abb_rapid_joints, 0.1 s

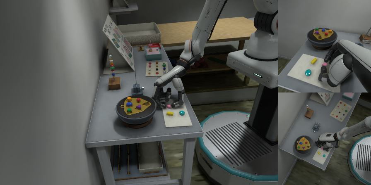R joints 3 29 128 142 30 -125, 635 79 3, 17 50 -85, 94 -35 -2, 8, tips 24 45 154, 25 87 156, 9 62 105, -14 57 94, -30 55 85. Torso joints 481. Base. Camera 962 698 540, -25 -80 -54, -94 34 -7
MoveAbsJ [2.8,29.1,128.3,141.6,29.6,-125.5], vmax, fine, tool0;
g_MoveTo 7.8;
Set_thumb [24.4,45.3,154.4];
Set_index [25.0,87.2,155.9];
Set_middle [9.3,61.5,105.3];
Set_ring [-13.7,57.4,93.6];
Set_little [-30.2,55.1,85.0];
Set_torso [481.4];
Set_base [0.0,0.0,0.0];

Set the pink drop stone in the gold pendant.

MoveAbsJ [2.8,29.3,128.3,141.7,29.7,-125.6], vmax, fine, tool0;
g_MoveTo 5.7;
Set_thumb [24.4,48.3,154.3];
Set_index [25.0,85.2,156.9];
Set_middle [9.2,61.8,105.5];
Set_ring [-13.7,57.5,93.7];
Set_little [-30.0,55.1,85.0];
Set_base [0.1,0.0,0.0];
